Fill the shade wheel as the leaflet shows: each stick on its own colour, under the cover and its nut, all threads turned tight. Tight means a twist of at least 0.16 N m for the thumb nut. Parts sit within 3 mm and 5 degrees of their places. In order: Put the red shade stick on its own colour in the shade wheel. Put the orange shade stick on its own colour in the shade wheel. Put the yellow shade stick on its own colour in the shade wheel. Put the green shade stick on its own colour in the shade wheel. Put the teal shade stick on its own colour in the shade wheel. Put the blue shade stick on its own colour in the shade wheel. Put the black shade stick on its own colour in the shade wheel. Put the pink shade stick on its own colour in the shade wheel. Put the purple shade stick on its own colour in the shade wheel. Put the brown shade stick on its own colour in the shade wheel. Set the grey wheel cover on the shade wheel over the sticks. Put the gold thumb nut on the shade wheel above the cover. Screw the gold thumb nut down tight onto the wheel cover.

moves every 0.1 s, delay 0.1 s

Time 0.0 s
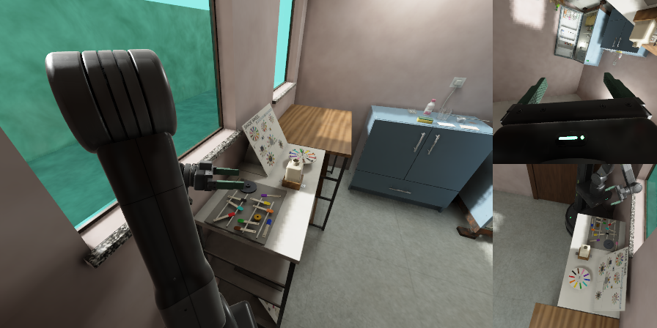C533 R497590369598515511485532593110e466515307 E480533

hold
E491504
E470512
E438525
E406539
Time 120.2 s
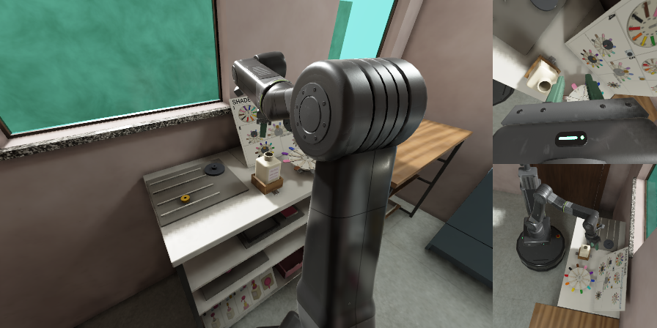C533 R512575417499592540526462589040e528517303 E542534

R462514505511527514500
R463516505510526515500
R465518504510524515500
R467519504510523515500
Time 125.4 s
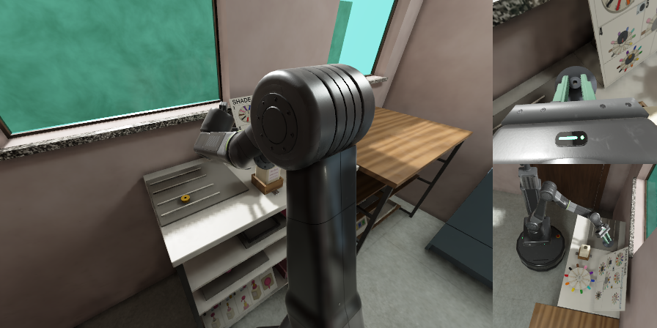C533 R484585425497564576600500503022e522517301 E542534

R549473503
R552478503500500500500
R554483503
R555488503
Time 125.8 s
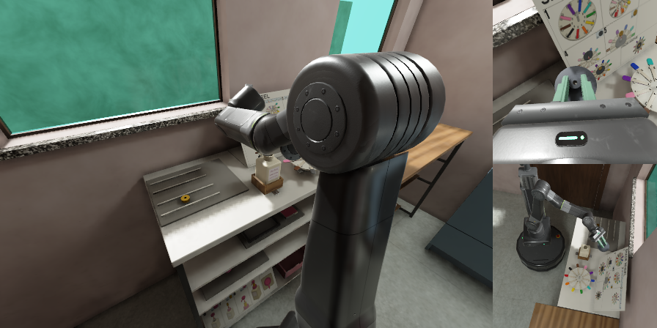C533 R505575427497564576600501504022e530514296 E542534

R556492503
R556496503
R556501503
R556506503
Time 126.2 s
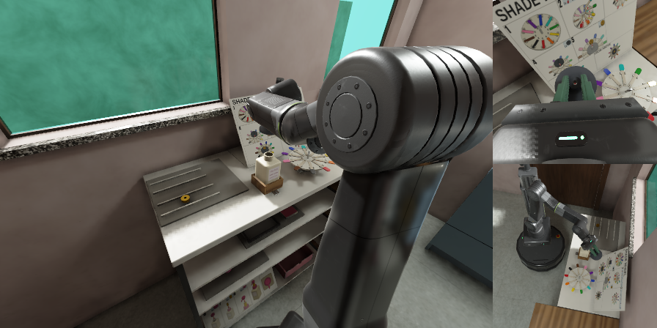C533 R529572429497564576600501504022e536514294 E542534

R554512503
R552518503
R549524502500500499500
R544528502
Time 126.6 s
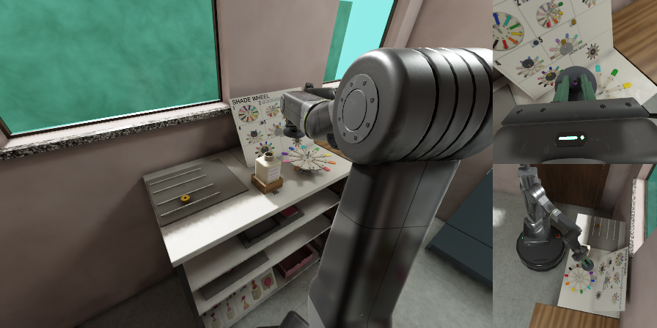C533 R553579430497564576600500504022e540515299 E542534

R533529501500500500500
R522526500
R512519499
R505512499
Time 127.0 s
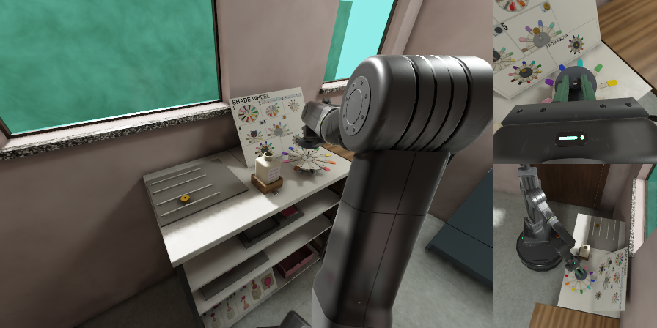C533 R565591431497564576600500504022e543516305 E542534

R501506499
hold
hold
hold
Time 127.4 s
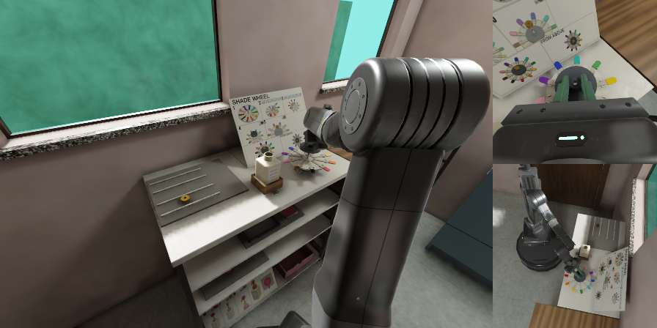C533 R566594431497565576600500504022e543517305 E542534

hold
hold
R499498498
hold
R499499499
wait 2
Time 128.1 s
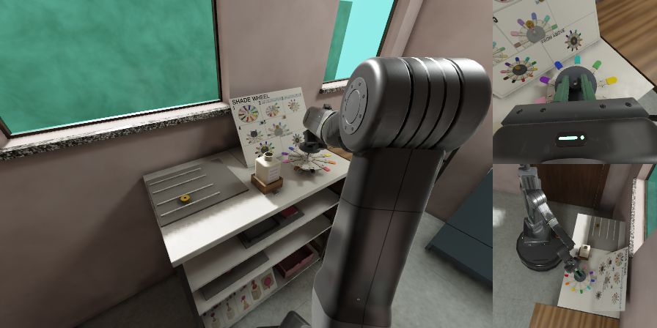C533 R566593431497565576600500504022e543517305 E542534

R500502499
R501504499
R501505499
R500504499
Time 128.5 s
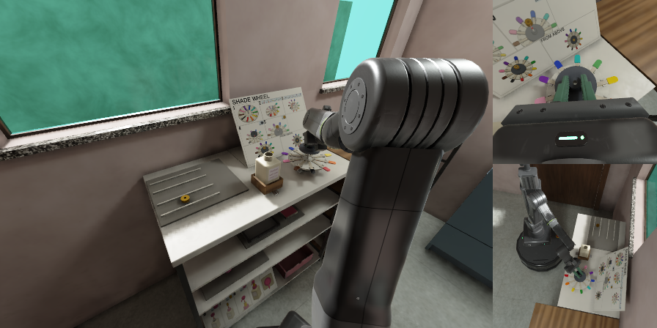C533 R566595431497565576600500504022e543517306 E542534

R500503499
R500503499
R500503499
R500503499
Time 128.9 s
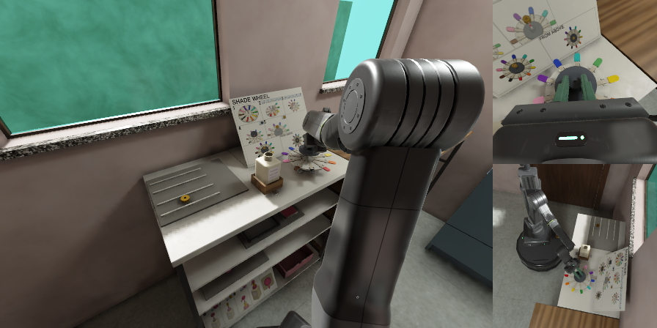C533 R566597431497565576600500504022e543517307 E542534

R500504499
R500504499
R500502499
hold
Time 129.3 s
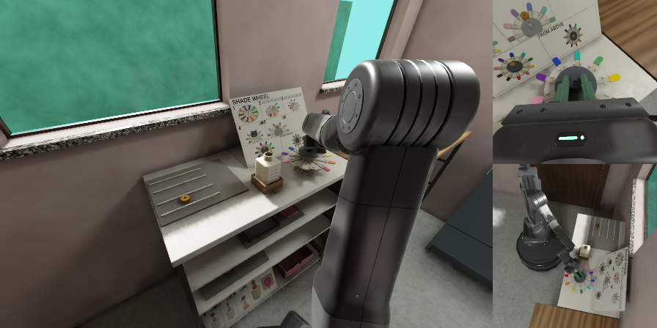C533 R566599431497565576600500504022e544517307 E542534

hold
R500503499
R500506499
R500508499
R500508498
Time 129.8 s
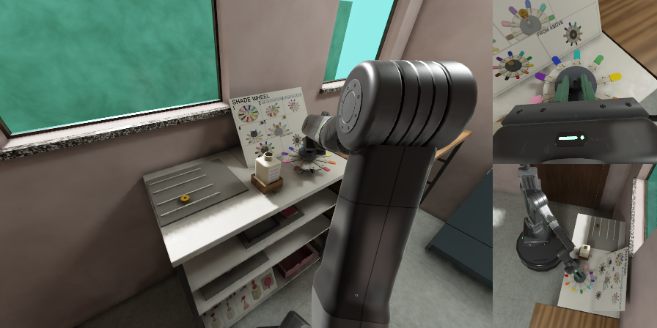C533 R566601431497565576600500504022e544518309 E542534

R500508499
R500506499
R500505499
R500503499500500500522
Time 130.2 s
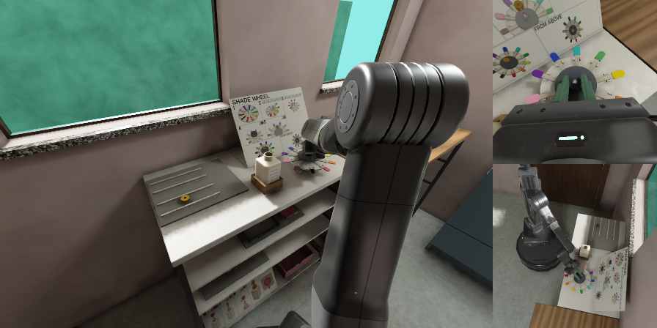C533 R565604431497565576600500504022e544518310 E542534

hold
hold
hold
hold
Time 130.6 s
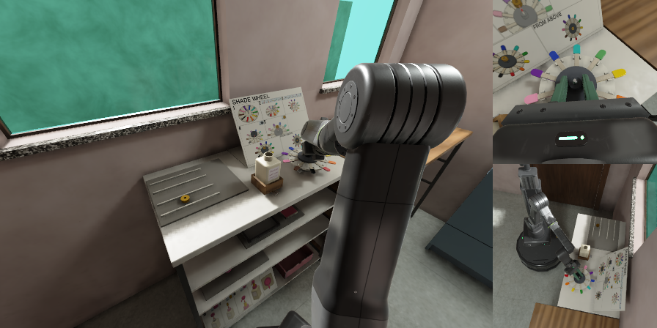C533 R565605431497565576600500504044e544519310 E542534

hold
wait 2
R500493499
R498485499
R488474499498498499500
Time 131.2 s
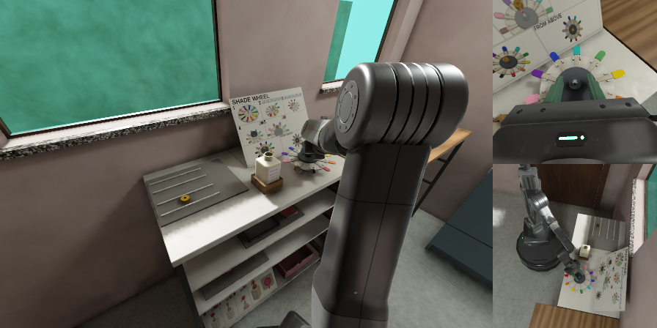C533 R565602431497565576600500504044e544518309 E542534

R476466500496496497500
R460463500493495494500
R446466499490493492500
R437474494488492491500
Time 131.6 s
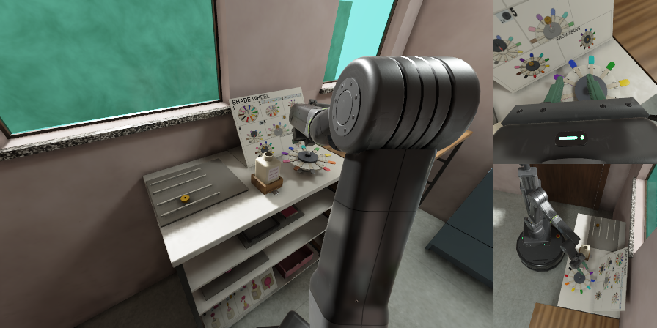C533 R549587431497573569599493512044e538516304 E542534

R434484489487491492500
R432493483487490492500
R432500479487489493500
R433505475487489494500
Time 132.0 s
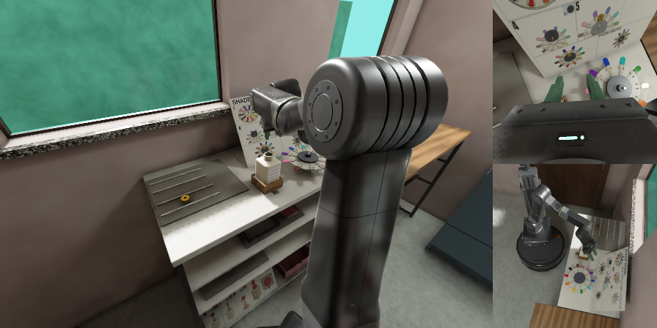C533 R519583424498585553595484528044e530516303 E542534

R434509472487489494500
R435513469488488495500
R437516467487488496500
R439518465487488496500
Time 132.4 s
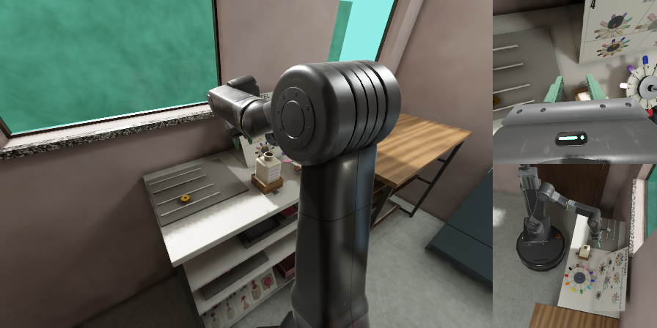C533 R491589412499593536587483547044e522518305 E542534

R440520462487488496500
R443522459487488497500
R446524457487488498500
R450527456487488499500
